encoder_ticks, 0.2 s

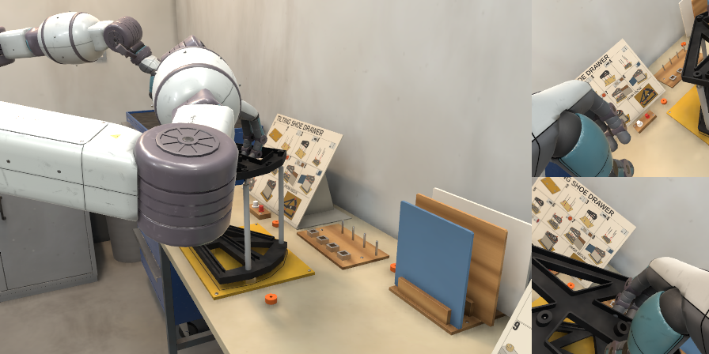R joints 100 37 -70 117 50 -87 63, 700 -11 273, 2 2 -100, 98 20 3, 36, tips 21 30 153, 34 85 155, 10 87 154. L joints 142 79 -110 121 80 -61 32, 641 356 324, 0 0 -100, -97 25 0, 21, tips 21 -37 153, 34 -79 155, 9 -79 154. Torso joints 465. Base. Camera 330 -981 547, 40 87 -30, 91 -42 -1
3190,2465,1250,3379,2621,1060,2760,36,21,30,153,34,85,155,10,87,154,3666,2943,797,3428,2958,1354,2409,21,21,-37,153,34,-79,155,9,-79,154,465,0,0,2048

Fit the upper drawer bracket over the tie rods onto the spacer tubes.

3180,2474,1250,3389,2607,1073,2766,21,26,70,139,32,64,148,8,67,147,3666,2943,797,3427,2958,1354,2409,22,21,-37,153,34,-79,155,9,-79,154,465,0,0,2048
